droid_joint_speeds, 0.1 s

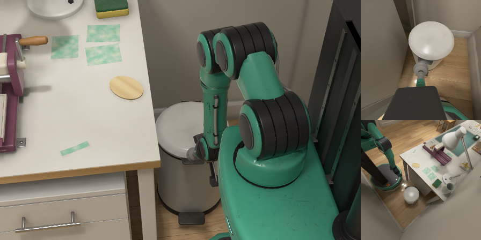R joints 80 71 46 71 0 -43 -3, 130 -412 468, 10 -56 -82, -98 -21 3, 40. Torso joints 622. Camera 326 676 1880, -9 -65 -75, -99 14 0

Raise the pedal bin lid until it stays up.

[0.01, 0.47, -0.14, -0.42, 0.02, 0.03, 0.30, 0.00, 0.000]
